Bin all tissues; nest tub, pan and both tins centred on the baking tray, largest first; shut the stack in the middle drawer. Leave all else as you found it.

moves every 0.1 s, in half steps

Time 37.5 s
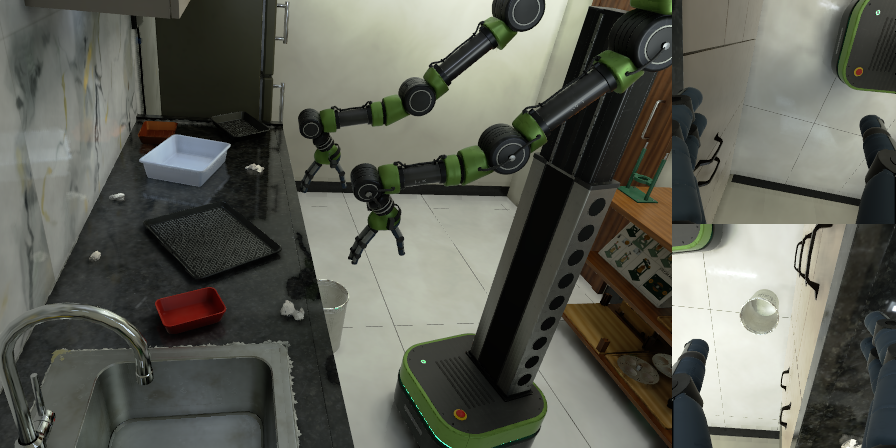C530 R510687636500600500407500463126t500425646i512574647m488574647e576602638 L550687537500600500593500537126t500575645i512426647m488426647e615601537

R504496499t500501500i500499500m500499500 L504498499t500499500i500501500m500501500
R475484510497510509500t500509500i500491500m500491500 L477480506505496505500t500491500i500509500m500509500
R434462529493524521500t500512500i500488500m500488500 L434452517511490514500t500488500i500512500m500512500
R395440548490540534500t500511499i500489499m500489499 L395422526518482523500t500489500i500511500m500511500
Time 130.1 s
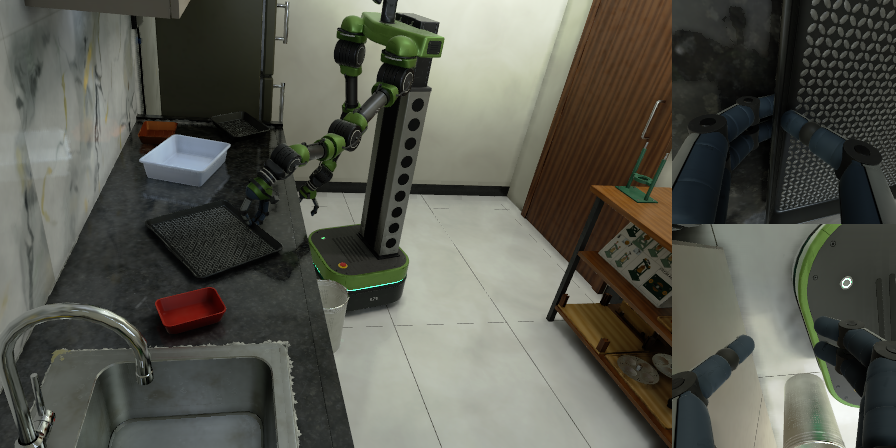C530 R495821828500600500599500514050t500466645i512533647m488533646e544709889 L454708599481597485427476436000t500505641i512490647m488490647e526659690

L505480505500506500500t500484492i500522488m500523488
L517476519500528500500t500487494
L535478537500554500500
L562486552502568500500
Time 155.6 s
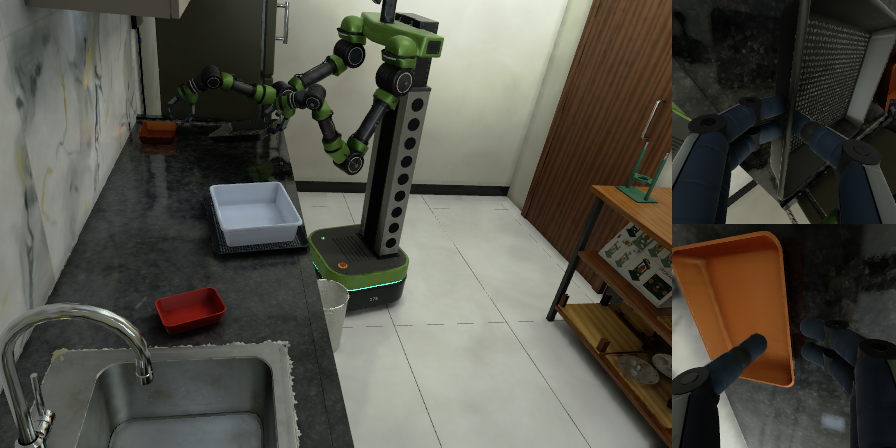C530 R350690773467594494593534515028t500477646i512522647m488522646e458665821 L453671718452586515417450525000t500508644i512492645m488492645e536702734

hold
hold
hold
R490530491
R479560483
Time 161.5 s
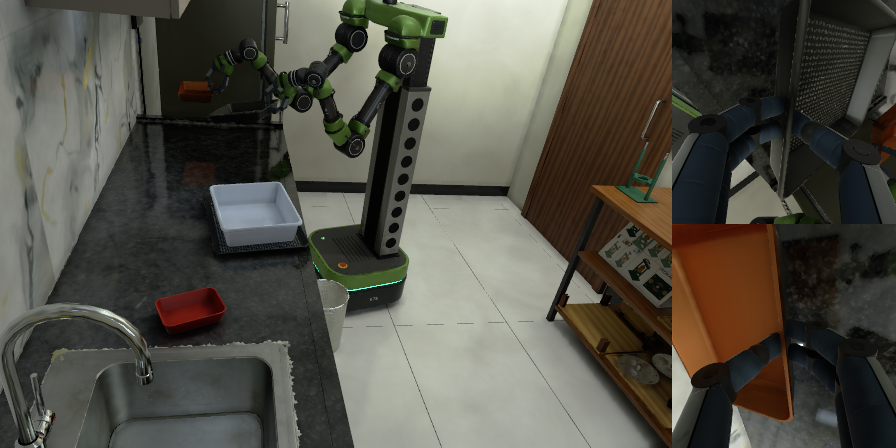C530 R383660792463593494591537516000t500493645i512508646m488508646e476671831 L453649718452587515417450525000t500508644i512492645m488492645e534681733

R502442502e500444500 L502442502e498444500
R502442502e500444500 L502442502e498444500
R502444502e500446500 L502444502e500446500
R502446502e500446500 L502446502e500446502
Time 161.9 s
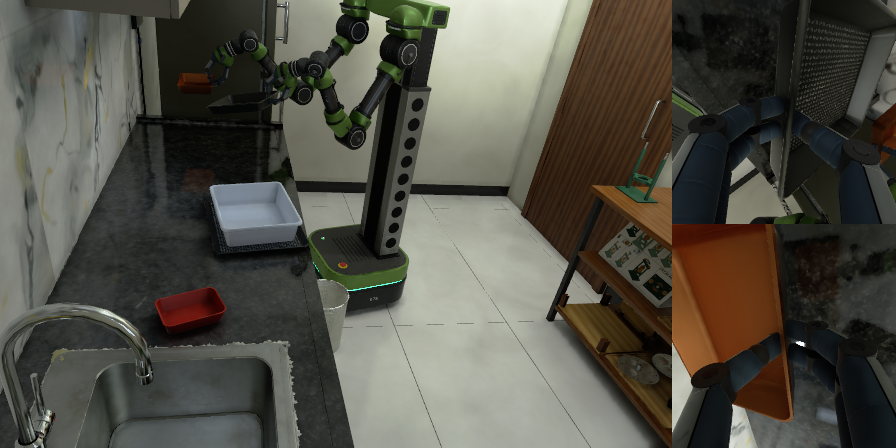C530 R383651792463593494591537516000t500493645i512507646m488508646e476662831 L453641718452587515417450525000t500508644i512492645m488492645e534672733

R502444502e500446500 L502444502e500446500
R502444502e500446500 L504444501e500446500
R502442502e500446500 L504442501e498446500
R504446501e500446500 L504446501e500446502
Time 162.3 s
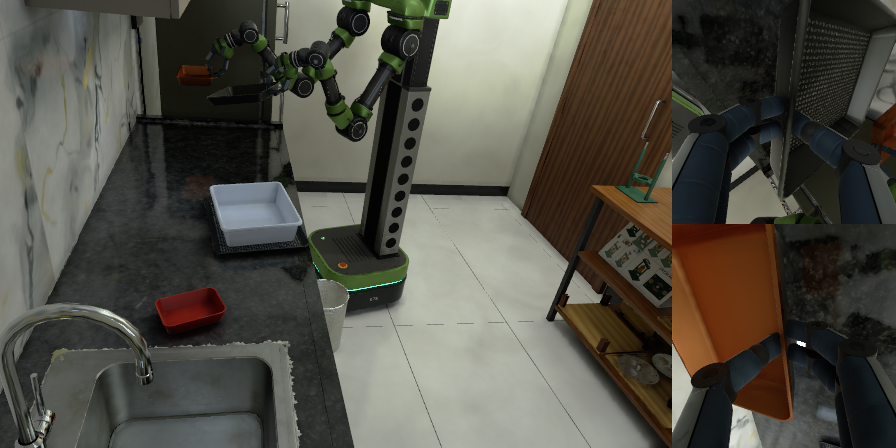C530 R383642792463593494591537516000t500493645i512507646m488508646e476654831 L453632718452587515417450525000t500508644i512492645m488492645e534664733

R504442501e500444500 L503442504e498444500
R504444501e500444500 L503444504e500444502
R503442504e500444500 L503442504e498444500
R503442504e498444500 L502442502e498444500
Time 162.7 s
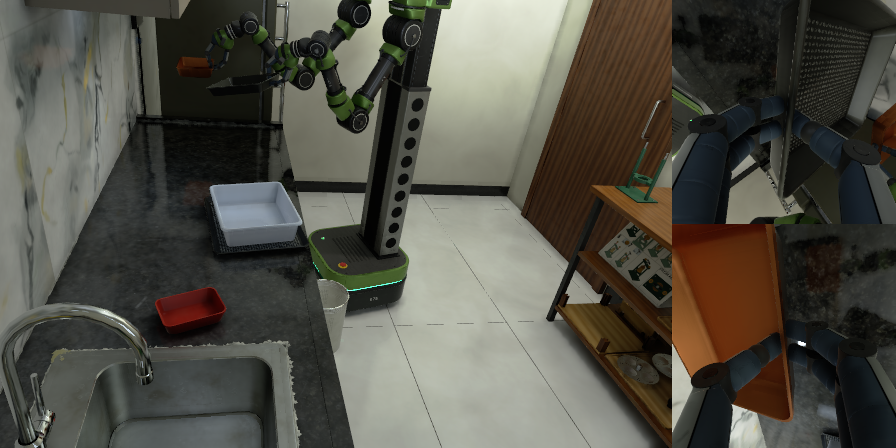C530 R383635792463593494591537516000t500493645i512507646m488508646e476645831 L453624719452587515417450525000t500508644i512492645m488492645e534655734

R503442504e498444500 L502442502e498444500
R502442502e498444500 L502442502e498444500
R502448502e500446500 L502448502e502446502
R502456502e505450503 L502456502e507450507
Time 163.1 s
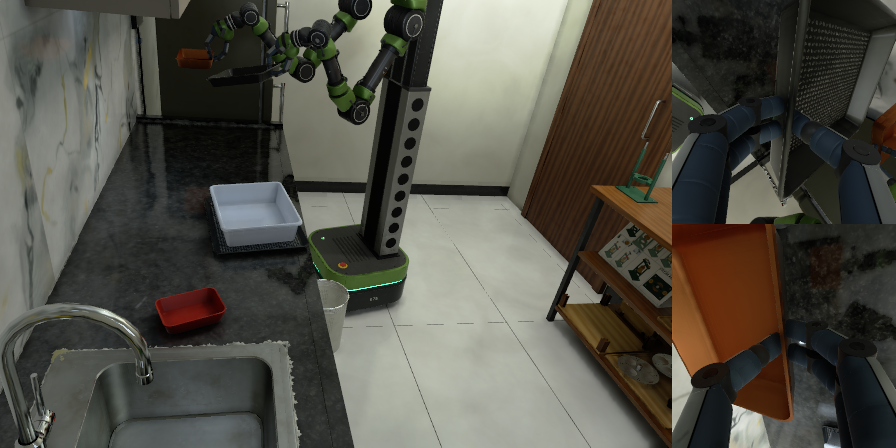C530 R383625792463593494591537516000t500493645i512507646m488508646e476636831 L453615718452587515417450525000t500508644i512492645m488492645e534646734

R502468502e505462503 L502468502e507464507
L504480501
hold
hold
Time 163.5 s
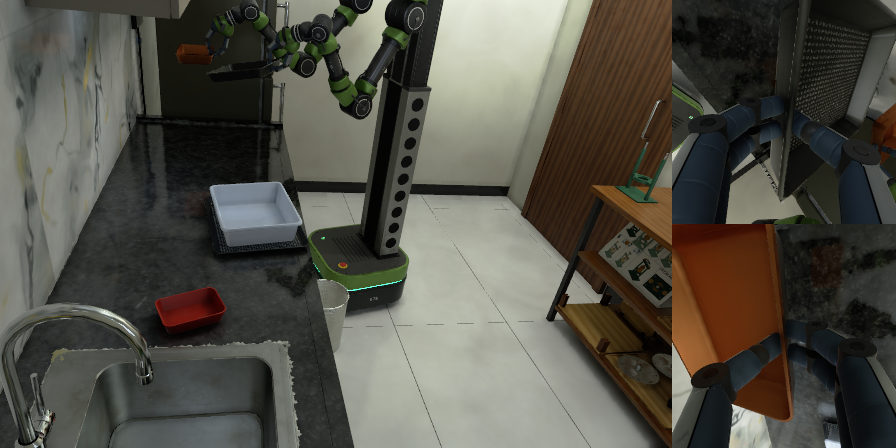C530 R383621792463593494591537516000t500493645i512507646m488508646e477632832 L453611718452586515417450525000t500508644i512492645m488492645e536642734

hold
hold
hold
hold
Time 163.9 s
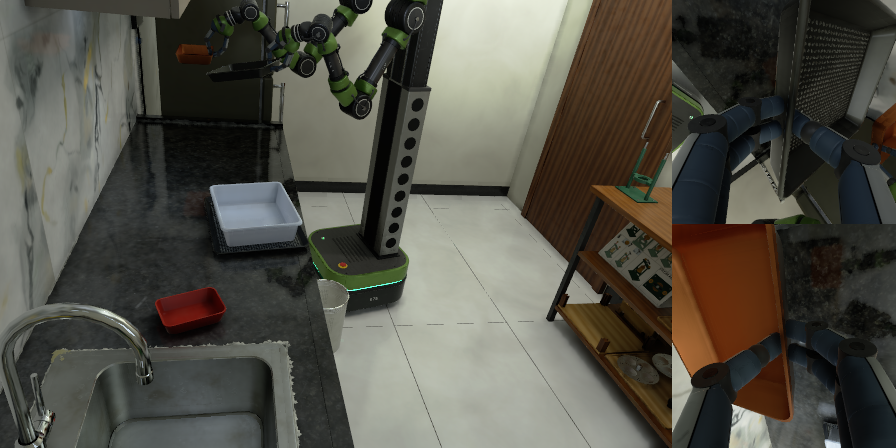C530 R383621792463593494591537516000t500493645i512507646m488508646e477632832 L453611718452586515417450525000t500508644i512492645m488492645e536642734

B499504500
B496511500
B493520500
B490529500
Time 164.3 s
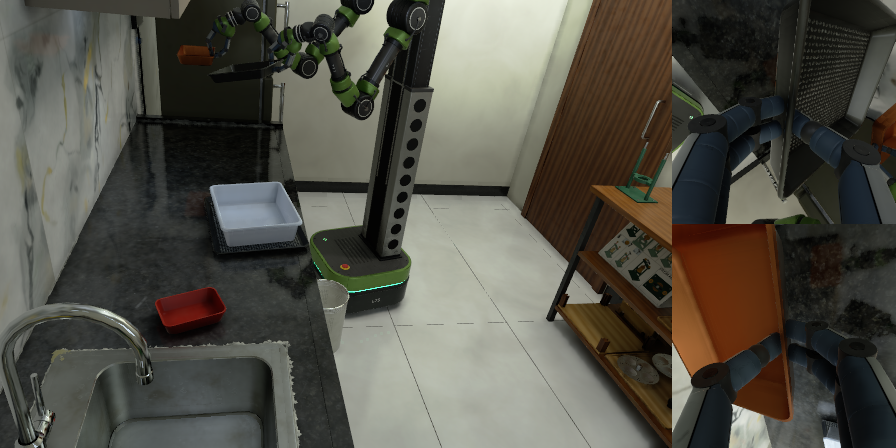C530 R386622789464593494592537516000t500493645i512507646m488508646e480632829 L456611715452587515417450526000t500508644i512492645m488492645e538642731

B487537500
B484544500
B482551500
B480556500
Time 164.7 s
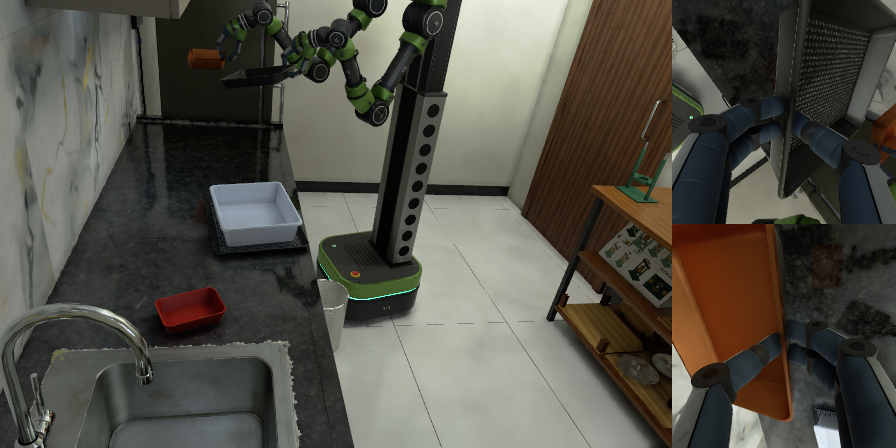C530 R401621773463593494591537516000t500493645i512507646m488508646e492632815 L471611700452587515417450525000t500508644i512492645m488492645e551642718

B479561499
Lt500477485i500515493 B477564499
B476568500
L504496499 B475569500
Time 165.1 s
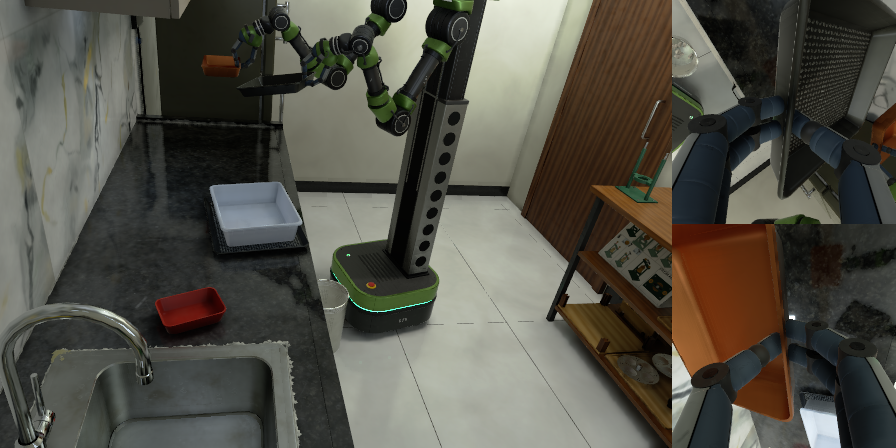C530 R420621753463593494591537516000t500493645i512507646m488508646e511632795 L490611679452587515417450526000t500508644i512492645m488492645e570642698

B476570500
B476568500
B477567500
B478563500
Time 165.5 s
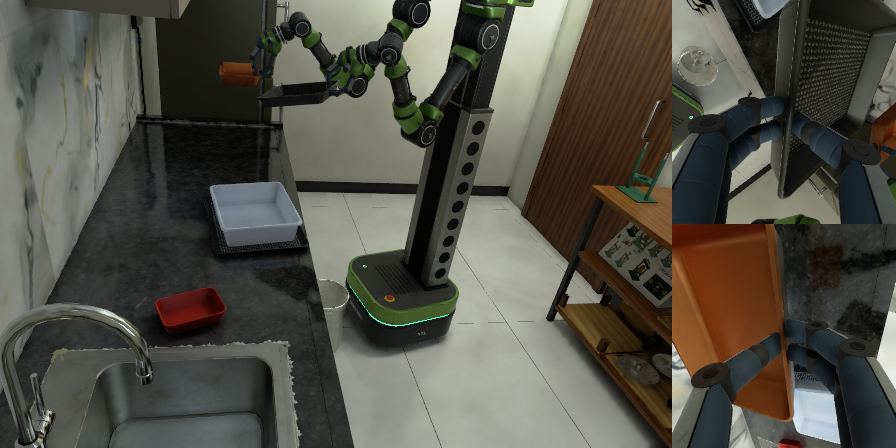C530 R440621730463593494591537516000t500493645i512507646m488508646e532632773 L510611657452586515417450525000t500508644i512492645m488492645e590642675

B479559499
B481554500
B483548500
B485541500
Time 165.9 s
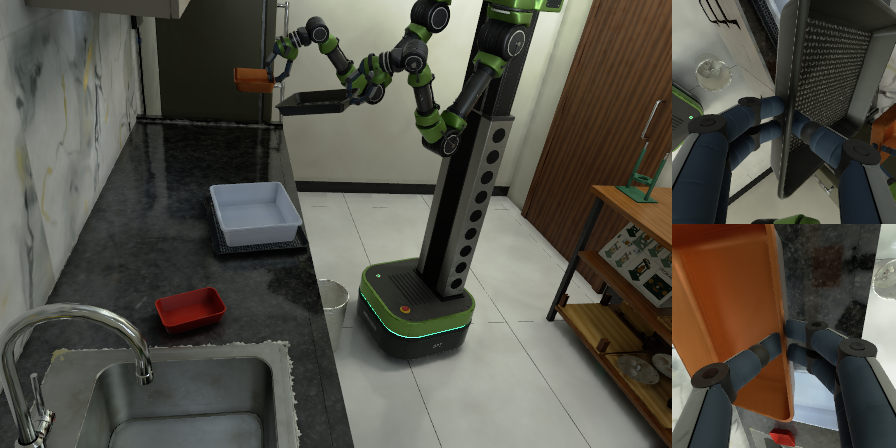C530 R456621713463593494591537516000t500493645i512507646m488508646e548632755 L526611640452586515417450525000t500508644i512492645m488492645e606642658

B488533500
B491526500
B494517500
B497508500
